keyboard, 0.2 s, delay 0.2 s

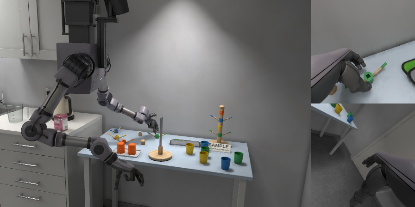R -104 653 1166, 16 97 -18, 98 -13 17, 96, tips 15 -12 123, 26 105 124, 5 106 125, -11 40 66, -27 37 59. L 24 707 2130, 35 93 -7, -20 0 -98, 48, tips 15 -15 125, 23 -78 125, 5 -79 125, -11 -40 66, -27 -38 59. Base. Camera 1568, 1 22 98, 100 -3 0

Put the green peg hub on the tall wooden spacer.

L> d2 f8
